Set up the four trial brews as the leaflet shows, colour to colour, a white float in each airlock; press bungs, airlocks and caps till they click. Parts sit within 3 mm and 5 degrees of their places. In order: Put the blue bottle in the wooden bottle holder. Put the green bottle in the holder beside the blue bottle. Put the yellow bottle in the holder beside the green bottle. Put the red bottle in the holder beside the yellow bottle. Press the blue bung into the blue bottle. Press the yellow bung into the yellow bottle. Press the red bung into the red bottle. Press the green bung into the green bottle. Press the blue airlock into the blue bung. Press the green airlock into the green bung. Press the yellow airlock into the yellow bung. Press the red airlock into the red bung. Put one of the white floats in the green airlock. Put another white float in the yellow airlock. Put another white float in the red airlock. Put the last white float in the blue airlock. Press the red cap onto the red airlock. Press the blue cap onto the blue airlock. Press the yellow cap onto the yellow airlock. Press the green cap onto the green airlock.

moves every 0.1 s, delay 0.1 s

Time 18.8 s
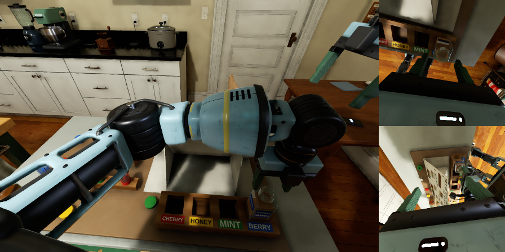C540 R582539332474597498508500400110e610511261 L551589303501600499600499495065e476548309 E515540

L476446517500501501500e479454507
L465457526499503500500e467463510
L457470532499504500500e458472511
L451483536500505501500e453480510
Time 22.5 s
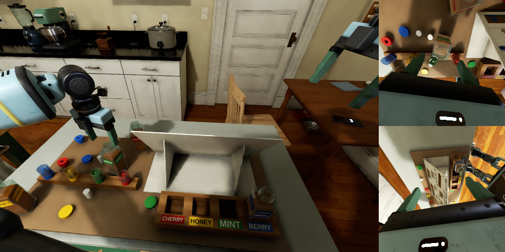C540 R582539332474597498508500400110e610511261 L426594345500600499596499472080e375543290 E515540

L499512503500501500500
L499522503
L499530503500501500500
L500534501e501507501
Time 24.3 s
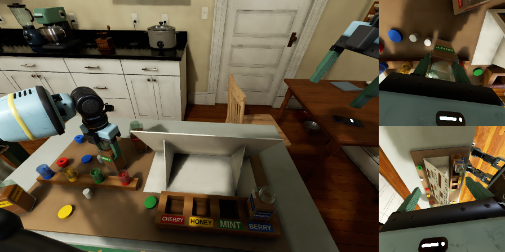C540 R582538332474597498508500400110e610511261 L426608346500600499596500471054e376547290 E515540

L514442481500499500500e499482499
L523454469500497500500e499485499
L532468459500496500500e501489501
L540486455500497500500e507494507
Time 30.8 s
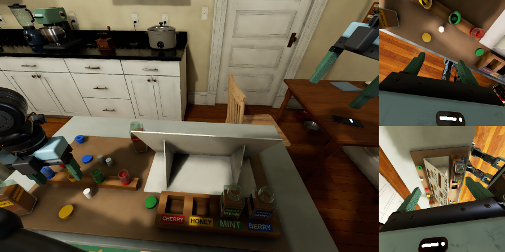C540 R582538332474597498508500400110e610511261 L412591307501600498598499518080e356541255 E515540

L437501503500496501500e495499463
L436502503500496501500e498500472
L437502503500496501500e499501478
L442503502500497501500e500500485
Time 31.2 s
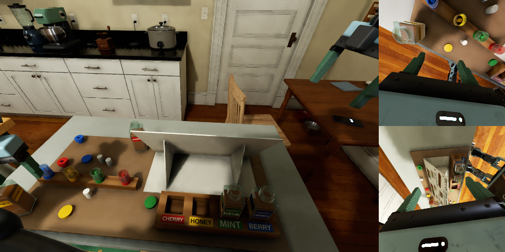C540 R582538332474597498508500400110e610511261 L384591308501600498597499524080e354541238 E515540

L449505502500497501500e500500490
L464506502
L480505502
L492504501
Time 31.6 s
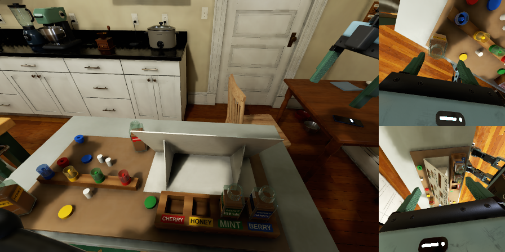C540 R582538332474597498508500400110e610511261 L362593308501600499596499528080e354541233 E515540

L498501501500500500500
hold
hold
hold
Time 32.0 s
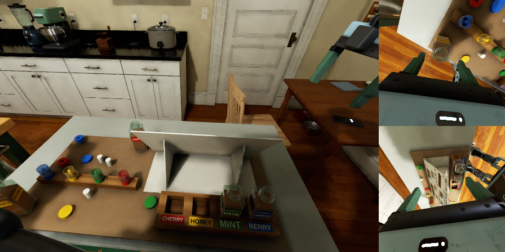C540 R582538332474597498508500400110e610511261 L360594308501600498596499528080e354541233 E515540

hold
L501500500
hold
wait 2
L500506499500499500500
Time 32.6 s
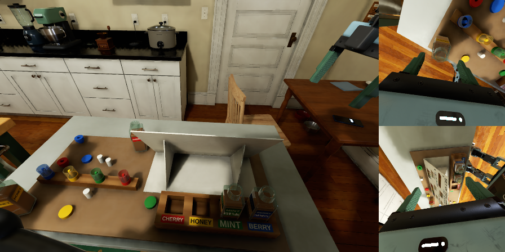C540 R582538332474597498508500400110e610511261 L360594308501600498596500528080e354541233 E515540

L499512498
L499521497500499500500
L499529498
L499534499
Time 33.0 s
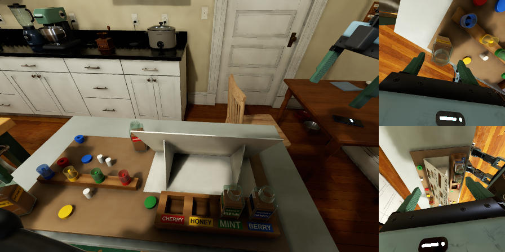C540 R582538332474597498508500400110e610511261 L360601307501600498596500529080e354541232 E515540

L500533500e500504505
L500525500
L500515500500500500460
L500507500500500500460
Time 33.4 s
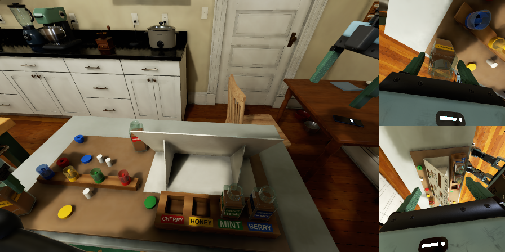C540 R582538332474597498508500400110e610511261 L359613307501600498596500529080e354541234 E515540

L500503500501500500463
hold
L500501500500500500500
hold
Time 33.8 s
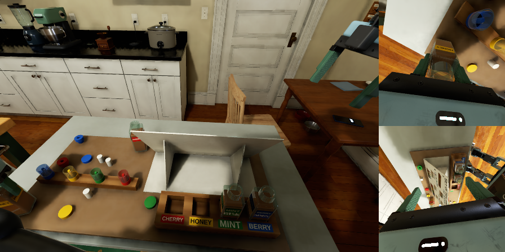C540 R582538332474597498508500400110e610511261 L359614307501600499596500529054e354541234 E515540

hold
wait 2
L501493500
L503484500
L513472500
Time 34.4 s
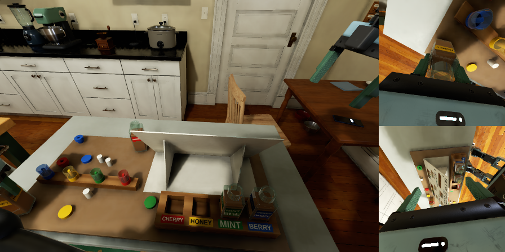C540 R582538332474597498508500400110e610511261 L360613307501600498596500529054e354541234 E515540

L528466499500501500500
L545473499500503500500e500502505
L559486499500505500500e500503514
L564494499500505500500e500502520
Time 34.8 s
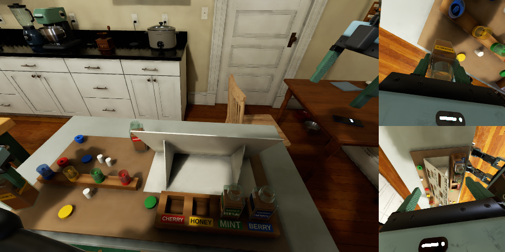C540 R582538332474597498508500400110e610511261 L374602307501600498596500527054e354541234 E515540

L565496498500505500500e502501529
L565497498500504500500e503503535
L566497498500504499500
L566498498500505499500
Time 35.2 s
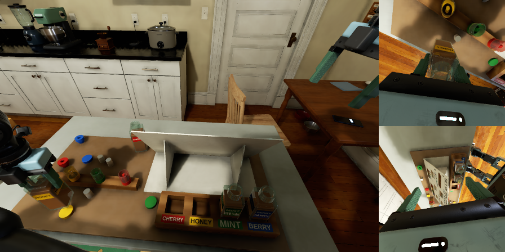C540 R582539332474597498508500400110e610511261 L403601307500600499598500520054e355542246 E515540

L566497499500505500500
L566497499500504500500
L565497498500504499500
L565497498500505499500
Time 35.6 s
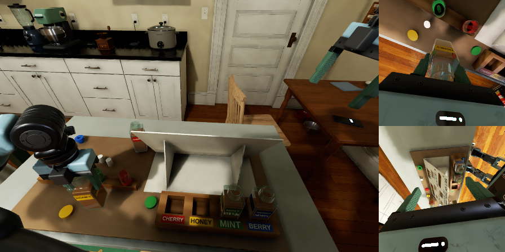C540 R582539332474597498508500400110e610511261 L431601306500600498599500513054e362543270 E515540

L565497498500505500500e544501561
L565498498500504500500e552499558
L565497499501504500500e557500552
L565497498501504500500e561500545
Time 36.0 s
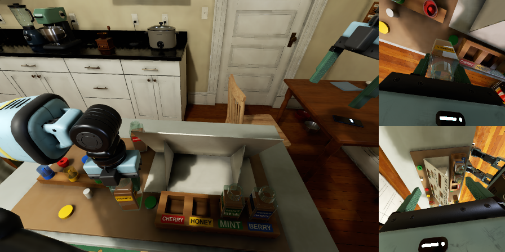C540 R582538332474597498508500400110e610511261 L460600305500600498600500507054e381543296 E515540

L566496498500505499500e564499537
L565497498500505499500e565500530
L564498499500505500500e566500523
L559499499500505500500e561500516
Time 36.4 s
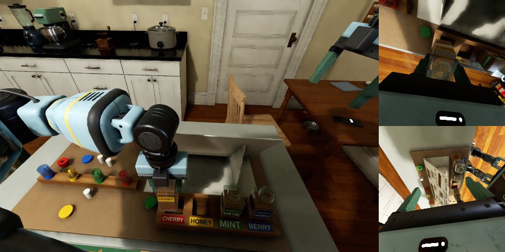C540 R582539332474597498508500400110e610511261 L488599305500600498600500499054e409544313 E515540

L553498500501504499500e553499509
L537500500e536500505
L522500500e521500502
L509500501e509501500
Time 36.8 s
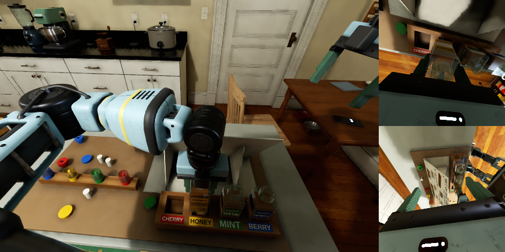C540 R582538332474597498508500400110e610511261 L508599304500600499600500495054e432544318 E515540

Le502499500
hold
L499500500
hold
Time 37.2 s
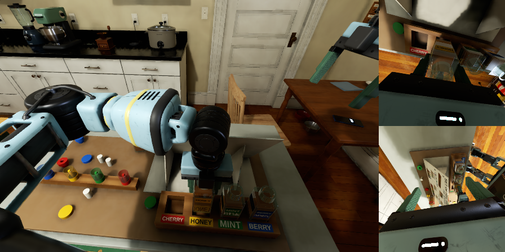C540 R582538332474597498508500400110e610511261 L510599305500600499600500495054e434544318 E515540

hold
hold
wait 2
L500503500499501500500
L500508500498501500500
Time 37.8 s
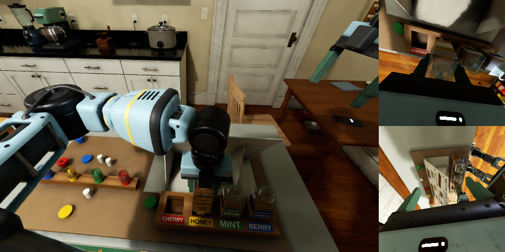C540 R582538332474597498508500400110e610511261 L509599305500600499600500495054e434544318 E515540

L500511500
L500511500
L500514500
L500517500
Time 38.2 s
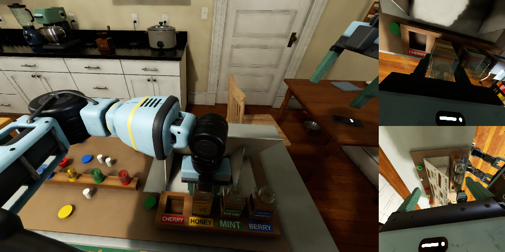C540 R582538332474597498508500400110e610511261 L509605305500600497600500494054e434547318 E515540

L500517500
L500513500
L500506499
hold
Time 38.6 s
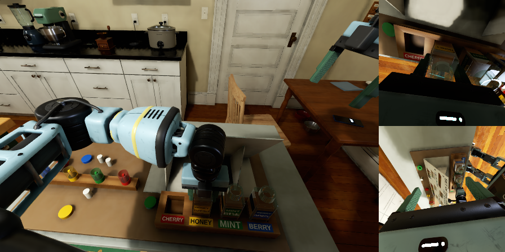C540 R582538332474597498508500400110e610511261 L509612305500600497600500494054e434551318 E515540

hold
L500500500500500500511
L499499501
L499498501
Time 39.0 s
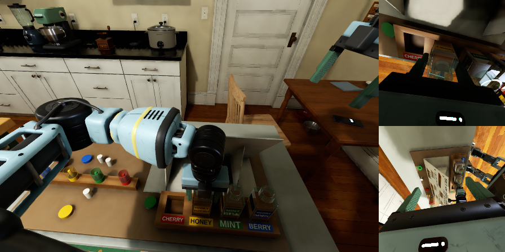C540 R582538332474597498508500400110e610511261 L509612305500600497600500494065e434551318 E515540

L500496500
L500490500
L500482500e500487501
L500467500e500479501
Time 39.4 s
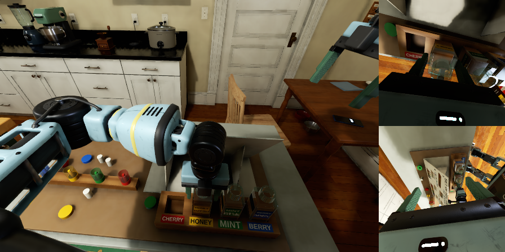C540 R582538332474597498508500400110e610511261 L509608305500600497600500494065e434550318 E515540

L499452500e499473501
L499441501e500468500
L498437504500500501515e501465498
L496436512500499501500
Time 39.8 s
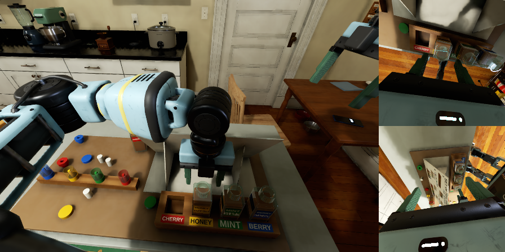C540 R582538332474597498508500400110e610511261 L509587306500600497600499494065e434539318 E515540

L493441521
L487456535499498500500
L481473547500496500500e483480495
L473492553500496500500e478486495
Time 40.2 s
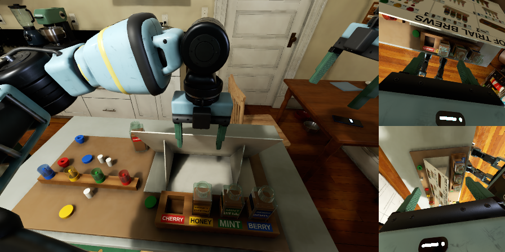C540 R582539332474597498508500400110e610512262 L505565318500600497600499497080e431527317 E515540

L466505554500496500500
L461515551501495500500
L457520547501495501500
L455522544501495501500
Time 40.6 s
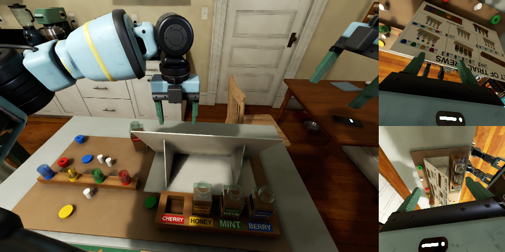C540 R582539332474597498508500400110e610511261 L489568340501600497600500504080e421526315 E515540

L453524541501495500500e474513495
L452525539501495500500e476510494
L451525537500495500500
L452525537500495500500
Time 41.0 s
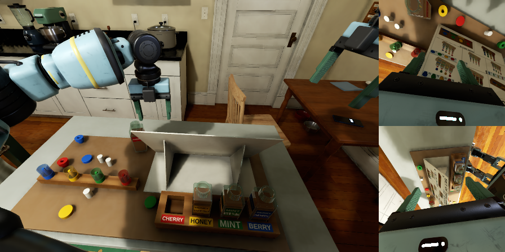C540 R582538332474597498508500400110e610511261 L468578357500600497599500511080e409532313 E515540

L453526536501495500500
L456525534501496500500
L461524530501496500500
L474519521
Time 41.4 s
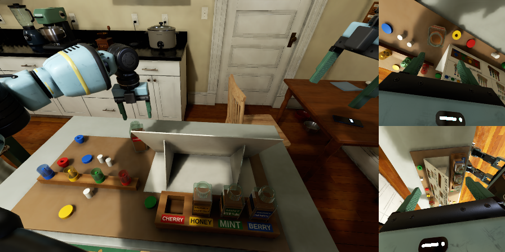C540 R582539332474597498508500400110e610511261 L448589372501600497598499518080e404538311 E515540

L486513512
L495506505
L499502501500500501500
hold
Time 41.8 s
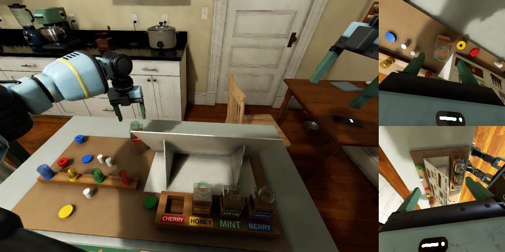C540 R582539332474597498508500400110e610511261 L442594377501600498598500519080e404541311 E515540

hold
hold
hold
L501505500e500498500
L502512500500501500500
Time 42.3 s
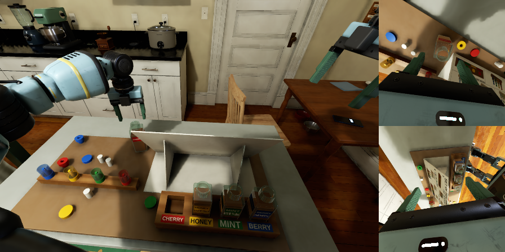C540 R582539332474597498508500400110e610511261 L442594377500600498598500519080e404541311 E515540

L502522500
L501531500
L500535500
L500534500
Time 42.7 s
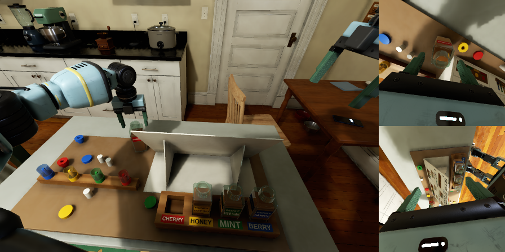C540 R582538332474597498508500400110e610511261 L442605377500600498598500518080e405544312 E515540

L500526500
L500516500500500499460
L501508500500500499460
L500503500500500500462
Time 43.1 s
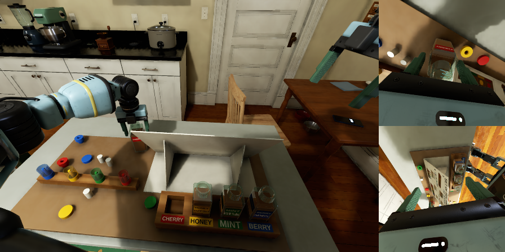C540 R582538332474597498508500400110e610511261 L442615377501600498598500518070e406550312 E515540

hold
L500500500
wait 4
L500493500
L499483499
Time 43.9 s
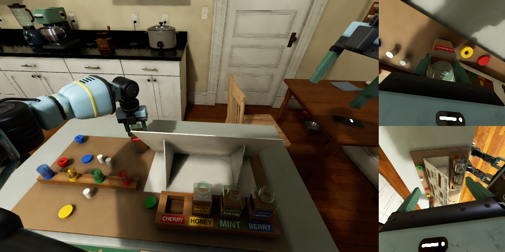C540 R582538332474597498508500400110e610511261 L443615377501600498598500518054e406550312 E515540

L499465495e491481497
L497451488
L494449474501501500500
L490457459500502500500
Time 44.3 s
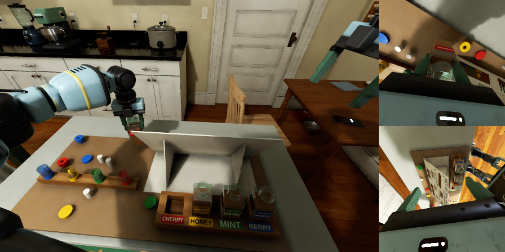C540 R582538332474597498508500400110e610511261 L442602374500600498598500518054e402544310 E515540

L487471447499503500500
L486484440499504500500e457494468
L486494436500504500500e458497465
L488498435499504499500e462500464
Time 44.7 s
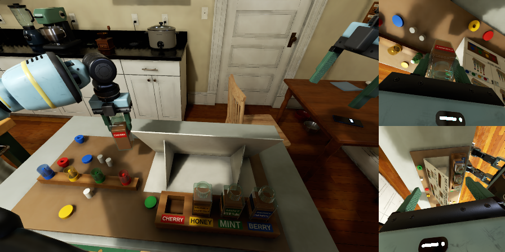C540 R582539332474597498508500400110e610511261 L437590353500600499599500514054e385539299 E515540

L496502434499504500500e470503468
L506501437500504500500
L523505443499505500500
L539508452499505500500
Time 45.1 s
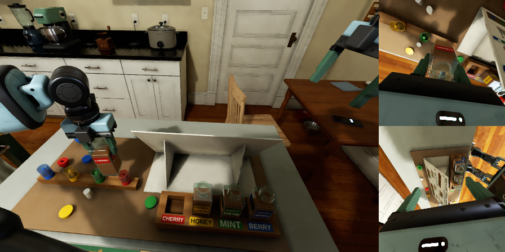C540 R582538332474597498508500400110e610511261 L436590325500600499600500508054e371540286 E515540

L553508466499505500500e527500532
L561509479499504499500e543499543
L564509487500504499500e552500545
L565509491500504499500e558501542
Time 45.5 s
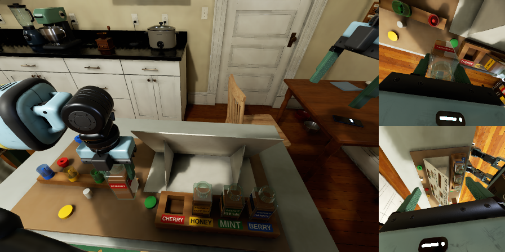C540 R582538332474597498508500400110e610511261 L456593310500600498600500501054e382540297 E515540

L561509493500504500500e560503536
L554509494500503500500e554504527
L539507495500502499500e539504516
L523505497e523503508
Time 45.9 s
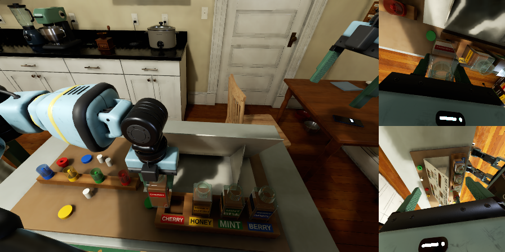C540 R582538332474597498508500400110e610511261 L482597307500600498600500496054e406541312 E515540

L510502499e510501503
hold
L501499500
hold
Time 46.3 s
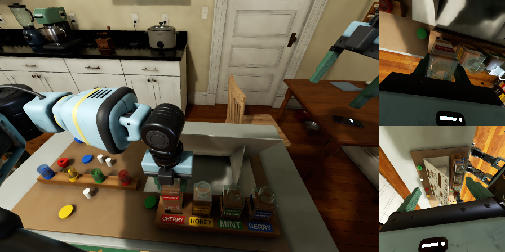C540 R582538332474597498508500400110e610511261 L488599306500600498600499495054e412542314 E515540

hold
hold
L501503500
L501508500500501500500
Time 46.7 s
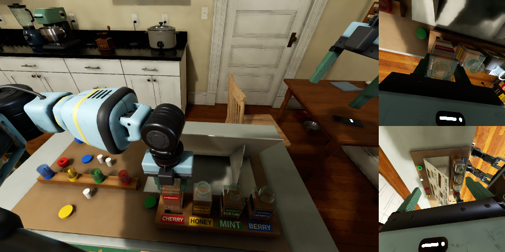C540 R582539332474597498508500400110e610511261 L488600306500600498600499495054e412542314 E515540

L501510500
L501511500
L500514500
L500517500
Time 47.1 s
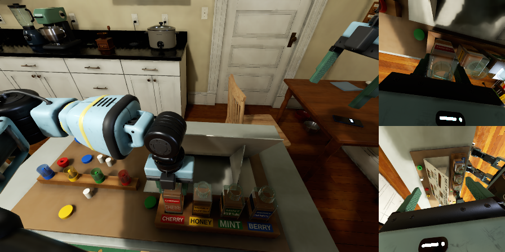C540 R582539332474597498508500400110e610511261 L489605306500600498600499494054e413545314 E515540

L500517500
L500513500
L500506500
hold
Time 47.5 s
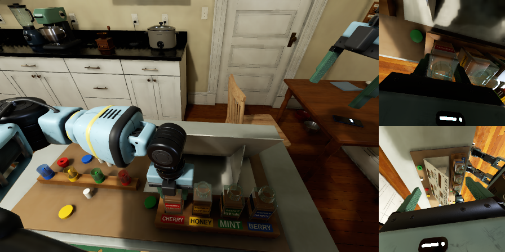C540 R582539332474597498508500400110e610511261 L489612306500600498600500494054e413549314 E515540

hold
L500499500500500500511
hold
L500498500
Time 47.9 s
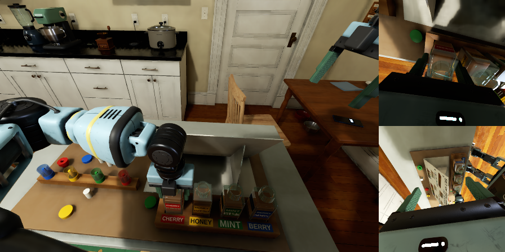C540 R582539332474597498508500400110e610511261 L489612306500600498600499494065e413549314 E515540

L500496500
L500491500
L500484500
L500471500e500482501
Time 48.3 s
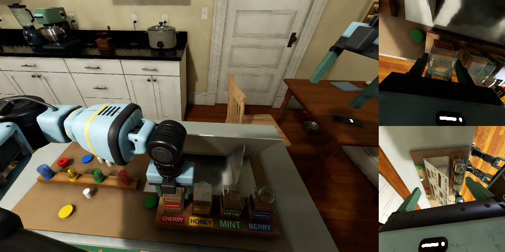C540 R582539332474597498508500400110e610511261 L489609306500600498600500494065e413548314 E515540

L499462500e499476500
L494463501
L487471504500500500491
L470484510502500500500
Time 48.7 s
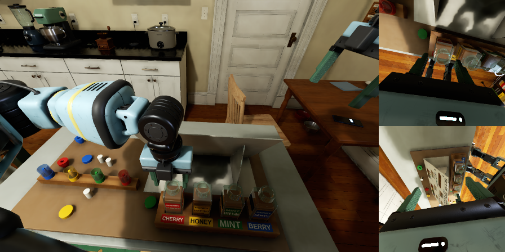C540 R582539332474597498508500400110e610511261 L487594307501600498600499494064e411540314 E515540

L454494516505500500500
L444501519506500500500
L441504520506500500500
L441505521506500500500e448503460
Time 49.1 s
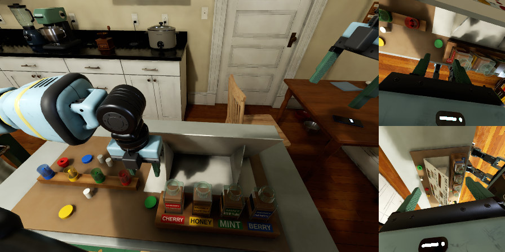C540 R582539332474597498508500400110e610511261 L467592314501600506600499494056e393539306 E515540

L441505521507500500500e451502455
L441506522507500500500
L442507523506501500500
L443508526506500500500
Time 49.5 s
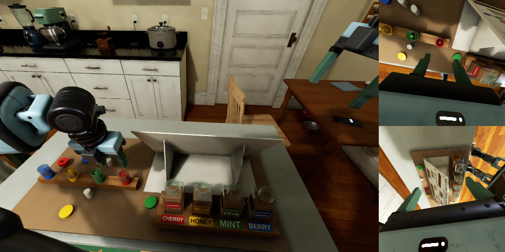C540 R582539332474597498508500400110e610511262 L441595323502599515600499494056e372541286 E515540

L444509528507500500500
L445511530507500500500
L447512532507500499500
L449514535506500499500
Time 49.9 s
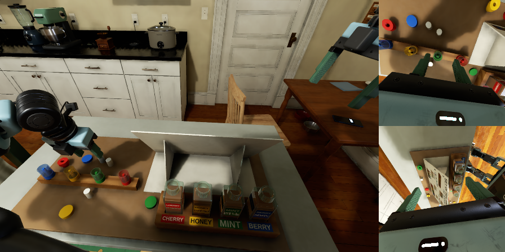C540 R582539332474597498508500400110e610512262 L416599335502597525600500493056e361543269 E515540

L451515538506500500500
L455516541507500500500
L457518543507500499500
L459519544506500499500
